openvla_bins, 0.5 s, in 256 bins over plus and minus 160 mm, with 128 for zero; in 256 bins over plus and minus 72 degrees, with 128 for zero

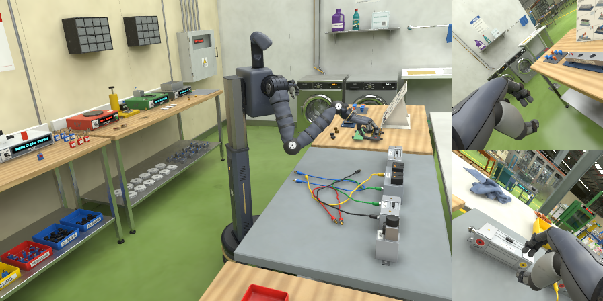R 752 -80 1884, 38 90 22, 81 -21 -55, 32, tips 15 23 124, 24 70 125, 7 70 125, -10 40 65, -21 39 58. L 519 -412 2690, 35 79 51, -61 60 -51, 33, tips 15 -23 124, 23 -71 125, 6 -70 126, -10 -40 66, -21 -39 59. Base. Camera 778, -8 -94 -33

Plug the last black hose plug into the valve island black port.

83 195 107 133 149 135 84 128 128 128 128 128 128 128 128 128 128 128 128 128 128 128 128 128 128 128 128 128 86 128 128 128 128 128 128 128 128 128 128 128 128 128 128 128 128 128 128
